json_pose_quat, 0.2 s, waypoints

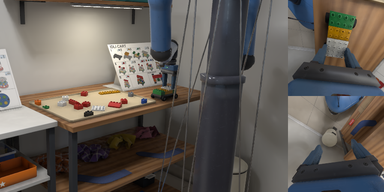R 321 -304 116, 0 0 -100, 34 94 0, 94. L 448 -31 69, 0 0 -100, 92 40 0, 57. Base. Camera -1282 786 487, 90 -35 -25, -35 -94 4
{"right": {"position": [0.321, -0.304, 0.116], "rotation": [0.002, 0.171, 0.985, 0.001], "gripper": 0.094}, "left": {"position": [0.448, -0.031, 0.069], "rotation": [0.002, 0.546, 0.838, -0.001], "gripper": 0.057}, "base": [0.000, 0.000, 0.000]}

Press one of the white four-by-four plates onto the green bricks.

{"right": {"position": [0.325, -0.304, 0.115], "rotation": [0.000, 0.164, 0.987, -0.002]}, "left": {"position": [0.448, -0.026, 0.046], "rotation": [-0.006, 0.549, 0.836, 0.000], "gripper": 0.046}}
